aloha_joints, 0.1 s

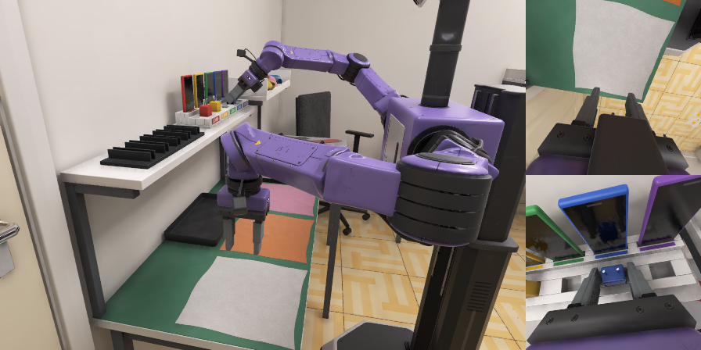R joints 139 49 56 94 71 70 25, 649 -276 1100, 71 -1 -71, -1 -100 0, 48. L joints 118 71 63 115 -49 -104 -17, 454 315 882, 1 0 -100, -100 2 -1, 48. Torso joints 646. Base. Camera 310 873 1254, 18 -92 -35, -98 -19 2
[2.062, 1.242, 1.107, 1.999, -0.863, -1.823, -0.299, 0.51, 2.430, 0.859, 0.974, 1.636, 1.241, 1.217, 0.435, 0.51, 0.646, 0.000, 0.000, 0.000]

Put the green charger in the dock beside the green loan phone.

[2.063, 1.242, 1.108, 2.000, -0.863, -1.823, -0.298, 0.51, 2.466, 0.875, 0.974, 1.663, 1.243, 1.249, 0.424, 0.51, 0.646, 0.000, 0.000, 0.000]
